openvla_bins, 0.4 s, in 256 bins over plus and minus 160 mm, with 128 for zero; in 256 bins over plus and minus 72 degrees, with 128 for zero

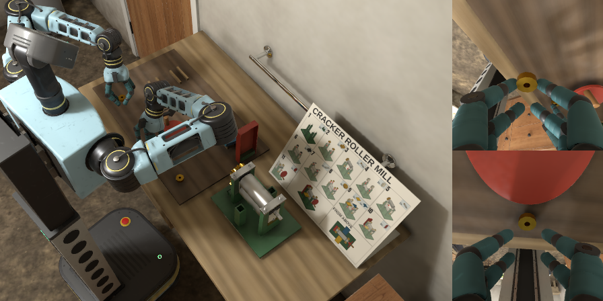R -269 -24 1533, -25 73 64, 68 60 -42, 36, tips 19 -26 131, 19 26 131, -19 26 131, -19 -26 131. L -369 -180 1572, 5 81 58, 99 -12 8, 22, tips 19 18 131, 19 -20 131, -19 -11 129, -19 12 129. Base. Camera 2119, -1 -57 -82

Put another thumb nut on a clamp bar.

128 138 142 128 126 125 82 128 128 128 128 128 128 128 128 128 128 128 128 128 128 128 128 128 128 16 128 128 128 128 128 128 128 128 128 128 128 128 128 128 128
